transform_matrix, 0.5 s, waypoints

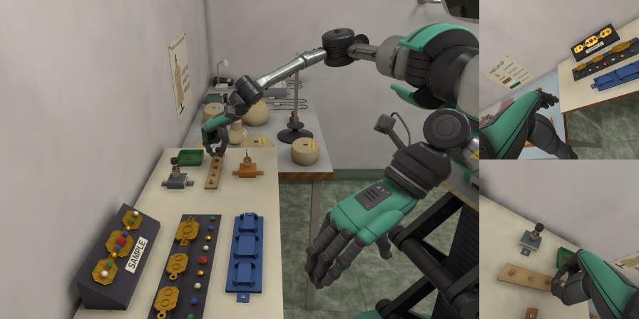R 545 -444 881, 0 0 -100, 84 -55 0, 3, tips 15 35 124, 16 61 125, 6 44 65, -10 41 57, -21 41 52. L 458 180 992, 0 0 -100, -100 0 0, 96, tips 15 12 123, 21 -106 124, 4 -106 125, -12 -107 122, -28 -104 102. Base. Camera 696 551 1388, -19 -86 -47, -97 24 -5
right matrix: 0.550 0.835 -0.004 0.545 0.835 -0.550 0.001 -0.444 -0.001 -0.004 -1.000 0.881; gripper: 0.003; thumb: 0.015 0.035 0.124; index: 0.016 0.061 0.125; middle: 0.006 0.044 0.065; ring: -0.010 0.041 0.057; little: -0.021 0.041 0.052
left matrix: 0.000 -1.000 0.000 0.458 -1.000 0.000 0.000 0.180 0.000 0.000 -1.000 0.992; gripper: 0.096; thumb: 0.015 0.012 0.123; index: 0.021 -0.106 0.124; middle: 0.004 -0.106 0.125; ring: -0.012 -0.107 0.122; little: -0.028 -0.104 0.102
base: 0.000 0.000 0.000

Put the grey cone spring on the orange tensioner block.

right matrix: 0.549 0.836 -0.005 0.474 0.836 -0.549 0.001 -0.405 -0.002 -0.005 -1.000 0.924; gripper: 0.000; thumb: 0.016 0.044 0.121; index: 0.018 0.051 0.122; middle: 0.006 0.045 0.062; ring: -0.010 0.042 0.056; little: -0.021 0.042 0.051
left matrix: 0.000 -1.000 0.000 0.457 -1.000 0.000 0.000 0.180 0.000 0.000 -1.000 0.993
